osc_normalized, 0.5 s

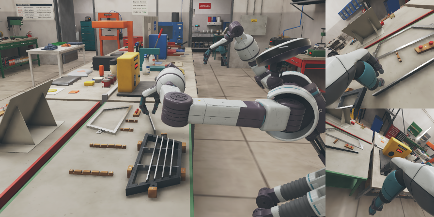R 582 -444 1196, 0 0 -100, 100 0 0, 119, tips 21 -14 152, 30 130 154, 6 130 155. L 797 117 986, 1 0 -100, -85 -53 -1, 15, tips 21 -40 153, 33 -76 155, 9 -76 155. Base. Camera 109 1454 1489, 40 -86 -31, -91 -42 0

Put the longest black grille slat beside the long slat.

[0.000, 0.000, 0.000, 0.000, 0.000, 0.000, -1.00, 0.000, 0.000, 0.000, 0.000, 0.000, 0.000, 0.000, 0.000, 0.000, 0.322, -0.594, -0.082, -0.003, 0.023, 0.059, 0.74, 0.000, 0.000, 0.000, 0.000, 0.000, 0.000, 0.000, 0.000, 0.000, 0.000, 0.000, 0.000]
